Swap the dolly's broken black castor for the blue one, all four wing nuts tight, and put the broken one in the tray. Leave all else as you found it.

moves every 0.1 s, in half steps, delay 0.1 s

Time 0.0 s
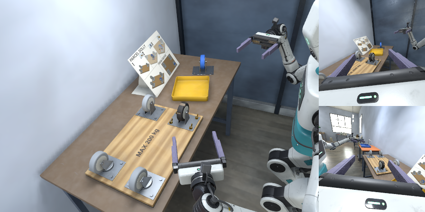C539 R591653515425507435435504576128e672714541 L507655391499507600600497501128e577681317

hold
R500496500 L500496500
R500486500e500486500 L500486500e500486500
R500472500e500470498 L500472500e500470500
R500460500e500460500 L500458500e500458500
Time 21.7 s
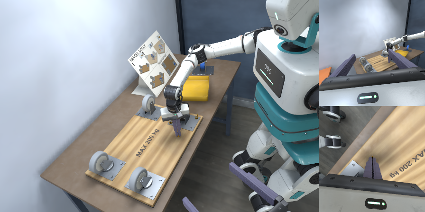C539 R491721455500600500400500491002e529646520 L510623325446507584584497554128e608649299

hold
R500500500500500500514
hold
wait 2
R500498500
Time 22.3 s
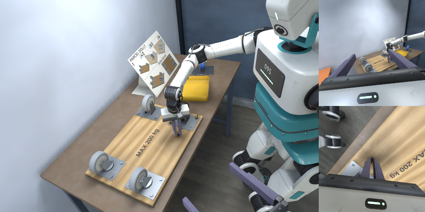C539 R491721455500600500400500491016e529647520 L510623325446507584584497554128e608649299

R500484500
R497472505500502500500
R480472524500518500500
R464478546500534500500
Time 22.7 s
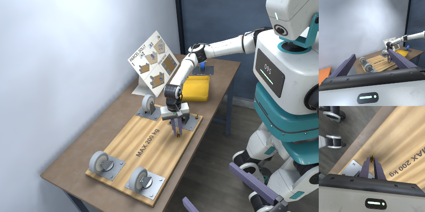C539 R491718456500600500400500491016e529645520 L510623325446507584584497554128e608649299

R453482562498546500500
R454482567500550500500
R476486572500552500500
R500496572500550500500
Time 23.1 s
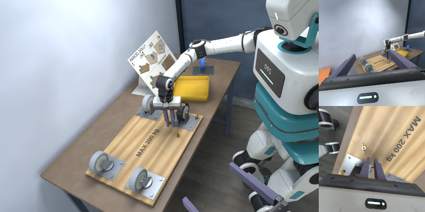C539 R482714468500600500403500523016e530643526 L510623325446507584584497554128e608649299

R513516555500536500500
R511534532500520500500
R507536514
R501528504
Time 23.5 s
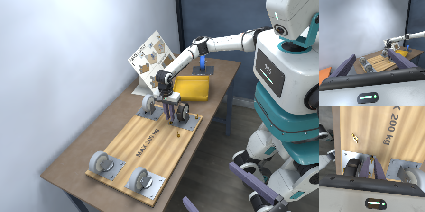C539 R484717480500600499413500549016e535644534 L510623325446507584584497554128e608649299

R500514500
hold
R500500500
hold
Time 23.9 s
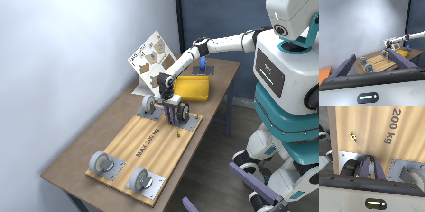C539 R484720480500600500413500549016e536645534 L510623325446507584584497554128e608649299

R500500500500500500483
hold
hold
hold
R500500500500494500500
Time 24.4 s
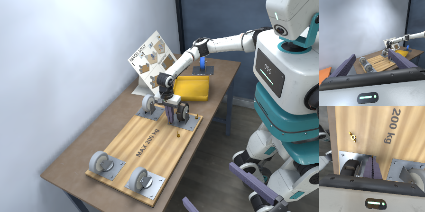C539 R484720480500600500413500549002e536645534 L510623325446507584584497554128e608649299

R500500498500458500500
R500500498500418500500
R500500498500400500500
R502500499500398500500
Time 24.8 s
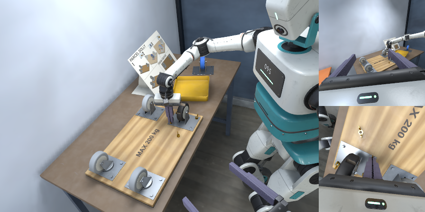C539 R484720480500600500401500511002e535645534 L510623325446507584584497554128e608649299

R502500499500398498500
R502500499500404498500
R502500499500440500500
hold
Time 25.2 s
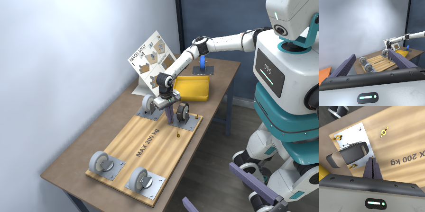C539 R483720480500600500417500444002e535643534 L510623325446507584584497554128e608649299

R504500499
hold
R500500500500500500500
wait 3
R500500500500500500510
hold
hold
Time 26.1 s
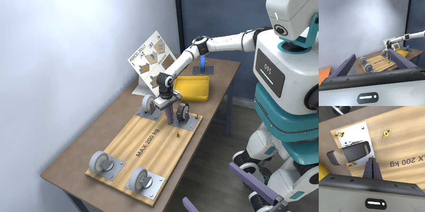C539 R483720480500600500420499441002e535643534 L510623325446507584584497554128e608649299

hold
R500498500
R502486500
R504472499502502499500
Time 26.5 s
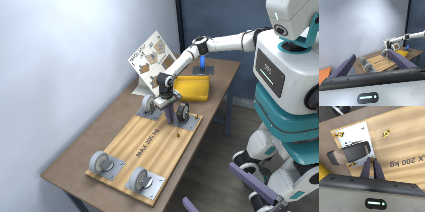C539 R483720480500600500420499441012e535643534 L510623325446507584584497554128e608649299

R497476497500534498500
R487490493499576496500
R484500492500598494500
R484502492500600494500
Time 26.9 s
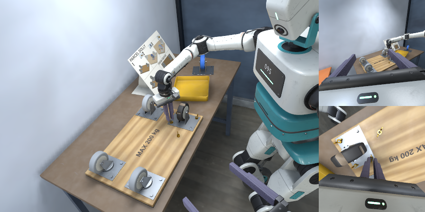C539 R482716480501600499406501465012e534642533 L510623325446507584584497554128e608649299

R484500492501602494500
R484500492501598494500
R489500495501566496500
R496500499500526500500
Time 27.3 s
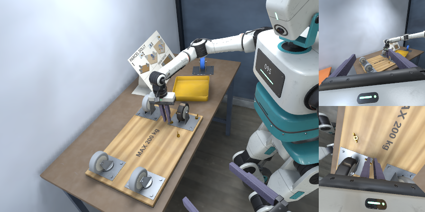C539 R479716478505600497408506539012e532644528 L510623325446507584584497554128e608649299

hold
R500500500500500500500
R500500500
R500502500500500500487
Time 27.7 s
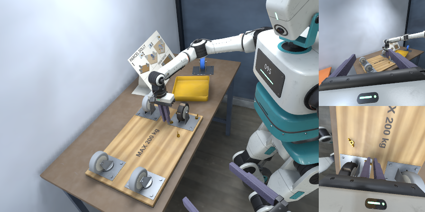C539 R478716478505600497414506550012e532644528 L510623325446507584584497554128e608649299

R505514495
R512528486
R527522482
R545508485
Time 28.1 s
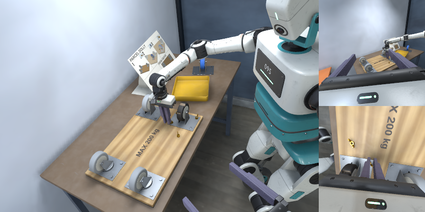C539 R479719476505600497414506550002e532645528 L510623325446507584584497554128e608649299

R550500506
R544498532
R523500549
R496500557
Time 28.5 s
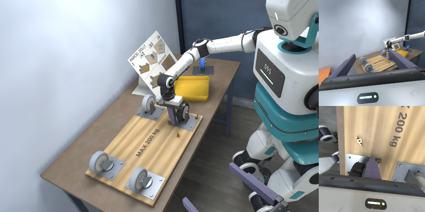C539 R489720477505600497414506550000e536646534 L510623325446507584584497554128e608649299

R466500543
R449500524
R445498496502500500500
R455498466
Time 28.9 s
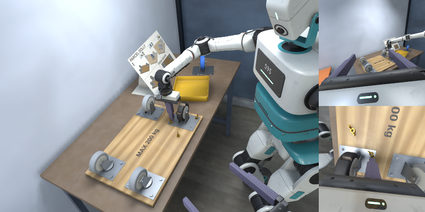C539 R484720486506600496414507550000e537645536 L510623325446507584584497554128e608649299

R478498447
R503498441
R532500456
R551500476
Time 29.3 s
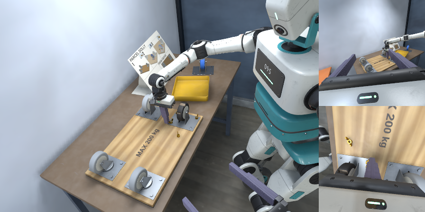C539 R479720477506600498414506550000e532645527 L510623325446507584584497554128e608649299

R557500504
R545500534
R520500552
R494500558
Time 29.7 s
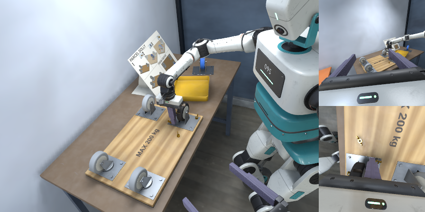C539 R489719477504600497413505550000e536646534 L510623325446507584584497554128e608649299

R466500543
R449500522
R446500495
R455500466
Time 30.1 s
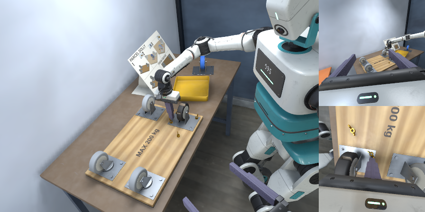C539 R484719486506600497414507550000e537645536 L510623325446507584584497554128e608649299

R480498448
R505498441
R534500457
R553500478
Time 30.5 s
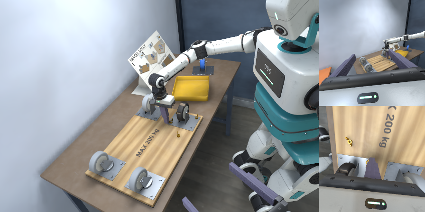C539 R479719477506600498414506550000e532646527 L510623325446507584584497554128e608649299

R556500506
R545500534
R520500552
R494502558
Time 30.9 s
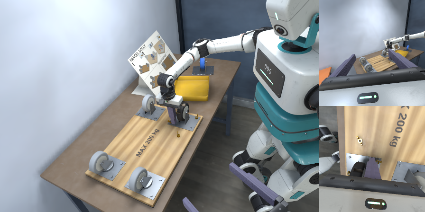C539 R489719477504600497413505550000e536646534 L510623325446507584584497554128e608649299

R464500543
R447500522
R446498493
R457498464
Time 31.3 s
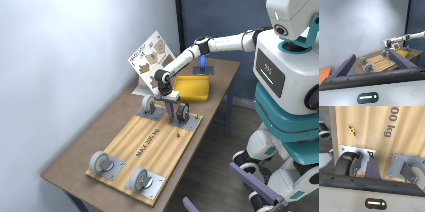C539 R483719486506600497414506550000e537645536 L510623325446507584584497554128e608649299

R480498448
R506498442
R536500457
R553500478
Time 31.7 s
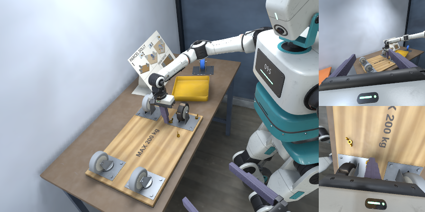C539 R479719477506600498414506550000e532646527 L510623325446507584584497554128e608649299

R556502508
R545500536e527492550
R517500554
R492500558
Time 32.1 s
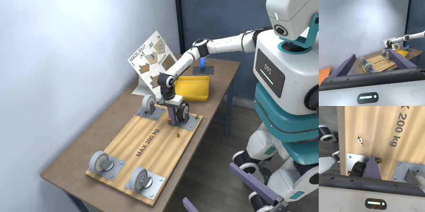C539 R489719477504600497413505550000e536645535 L510623325446507584584497554128e608649299

R465500541
R447500522
R446484493
R461466465
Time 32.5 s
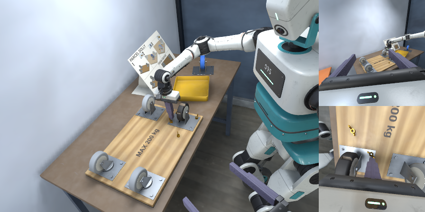C539 R483719486506600497414506550000e537644536 L510623325446507584584497554128e608649299

R480470464
R492484482
hold
hold
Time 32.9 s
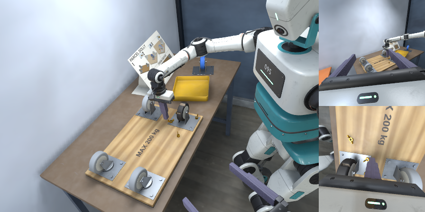C539 R478714481506600497414506550000e532643530 L510623325446507584584497554128e608649299

R506502500505534505521
R513502499508568510500
R517502498506580508500
R519502499501580502500
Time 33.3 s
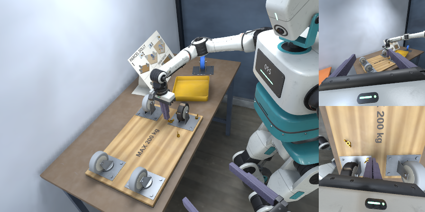C539 R479714481501600499429501570012e533643532 L510623325446507584584497554128e608649299

R519502499500580500500
R519504499500576500500
R511514497500548500500
R504522499
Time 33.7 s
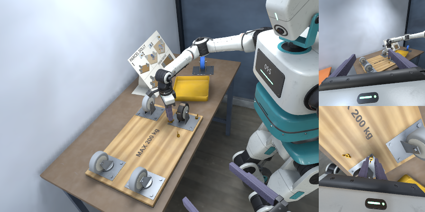C539 R483715480500600500480500598021e535645534 L510623325446507584584497554128e608649299

R500522500
R500514500
R500506500
hold
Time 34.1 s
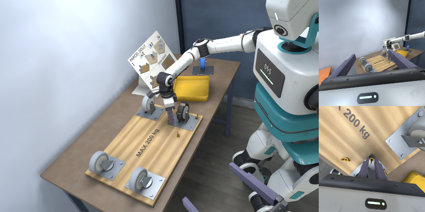C539 R484719480500600500487500599021e536647534 L510623325446507584584497554128e608649299

hold
R500500500500500500479
hold
hold
hold
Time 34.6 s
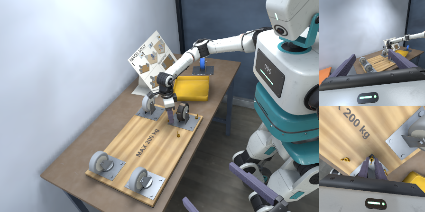C539 R484719480500600500487500599014e536647534 L510623325446507584584497554128e608649299

R500500502500494500500
R498500501500458500500
R498500501500420500500
R498498500500402500500
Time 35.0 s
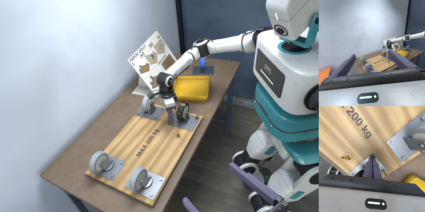C539 R484719480500600500474500597002e536646534 L510623325446507584584497554128e608649299

R498498500500398500500
R500498500500398500500
R500496500500398500500
R500494498500398500500
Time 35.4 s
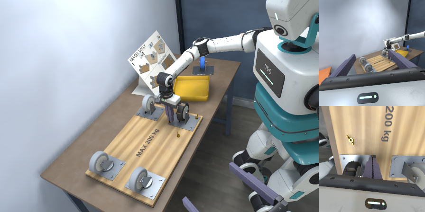C539 R484719480500600500415500553002e535645534 L510623325446507584584497554128e608649299

R500496498500406500500
R500500498500442500500
hold
hold
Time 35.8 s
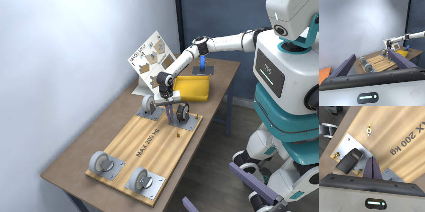C539 R484718480500600501400500491002e535643534 L510623325446507584584497554128e608649299

hold
R500486498
R500474494498498500500
R488476472
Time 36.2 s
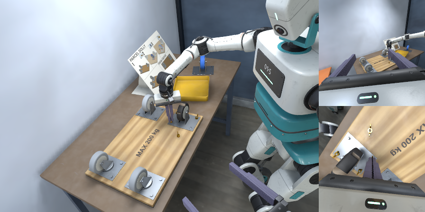C539 R484717480500600500400500491002e535643534 L510623325446507584584497554128e608649299

R480486448
R485494428
R496502425
R504520445
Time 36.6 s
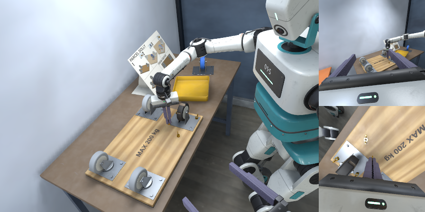C539 R481714470500600500400500490002e530642526 L510623325446507584584497554128e608649299

R504534468
R504536484
R501528494500500500500
R500514500
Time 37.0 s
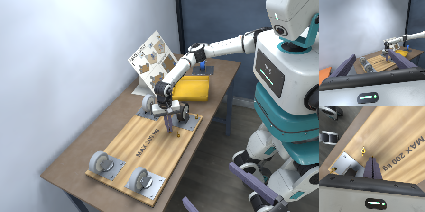C539 R481720461500600500400500490002e528645519 L510623325446507584584497554128e608649299

R500504502
hold
hold
R500500500500500500514
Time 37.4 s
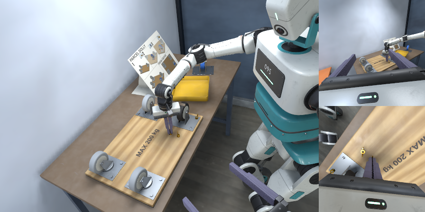C539 R481721461500600500400500490002e528646519 L510623325446507584584497554128e608649299

hold
hold
hold
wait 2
R500492500
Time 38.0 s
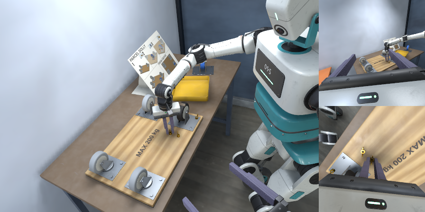C539 R481721461500600500400500490016e528646519 L510623325446507584584497554128e608649299

R500476500
R516470496500506500500
R548476491500516500500
R573482488500524500500
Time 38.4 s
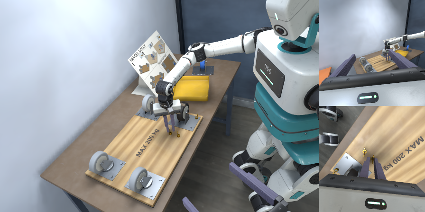C539 R484717460500600500400500494016e528644520 L510623325446507584584497554128e608649299

R586484487500530500500e510498525
R589486498500532498500e514496533
R586490520500532498500
R577494546500532498500
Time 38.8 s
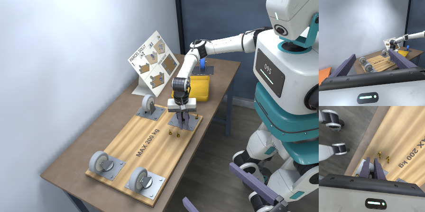C539 R503713459499600500401499516016e531644527 L510623325446507584584497554128e608648299

R564498566499532498500
R550500579499532498500
R539500584500530498500
R526508570500524498500
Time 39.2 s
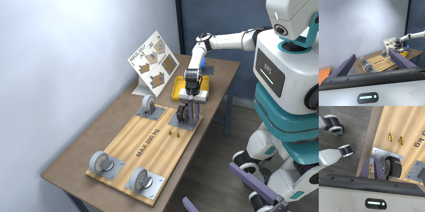C539 R516713474499600500408499539016e541643542 L510623325446507584584497554128e608648299

R514526549500518498500
R507536529502510499500
R503534511
R500524502
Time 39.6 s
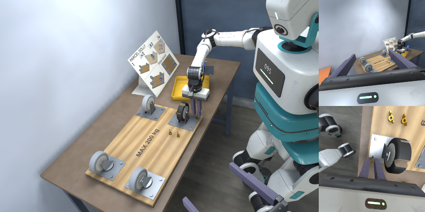C539 R519718483500600500413500550016e550643551 L510623325446507584584497554128e608648299

hold
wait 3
R500500500500500500483
hold
hold
